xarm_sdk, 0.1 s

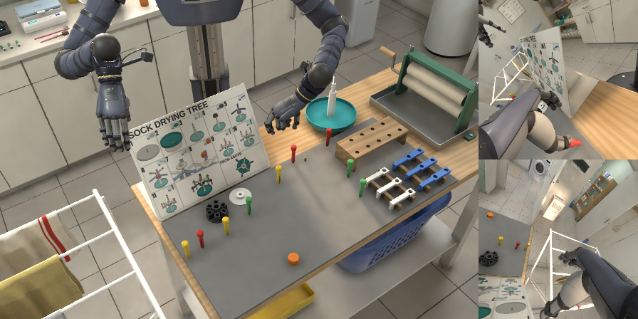R 547 -240 1195, 0 0 -100, 100 0 0, 96, tips 15 -12 123, 21 106 124, 4 106 125, -13 107 122, -28 104 102. L 395 217 1010, -1 0 -100, -7 100 0, 59, tips 15 -10 124, 24 -83 126, 7 -84 125, -9 -40 66, -21 -39 59. Base. Camera 1489 -6 1984, -71 5 -71, 12 99 -5
right.set_servo_cartesian([546.5, -240.2, 1195.0, -180.0, 0.1, 90.0])
right.set_gripper_position(850)
right.move_thumb(15.0, -12.1, 123.1)
right.move_index(21.1, 105.7, 124.2)
right.move_middle(4.0, 106.3, 125.3)
right.move_ring(-12.5, 106.7, 121.6)
right.move_little(-28.2, 104.4, 102.2)
left.set_servo_cartesian([395.4, 216.9, 1010.4, 179.9, -0.8, -175.7])
left.set_gripper_position(519)
left.move_thumb(14.9, -10.1, 124.1)
left.move_index(24.3, -83.3, 125.7)
left.move_middle(6.6, -84.1, 124.9)
left.move_ring(-9.5, -40.2, 65.7)
left.move_little(-21.0, -38.8, 59.4)
base.move(0.0, 0.0, 0.0)

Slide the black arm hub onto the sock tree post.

right.set_servo_cartesian([546.2, -240.5, 1195.1, -180.0, 0.0, 90.0])
right.move_thumb(14.9, -12.0, 123.1)
right.move_index(21.1, 105.6, 124.3)
right.move_ring(-12.6, 106.7, 121.6)
left.set_servo_cartesian([437.4, 167.6, 997.3, 180.0, 0.2, -170.7])
left.set_gripper_position(521)
left.move_thumb(15.1, -10.2, 124.1)
left.move_index(24.3, -83.5, 125.8)
left.move_ring(-9.5, -40.2, 65.2)
left.move_little(-20.8, -38.7, 59.4)
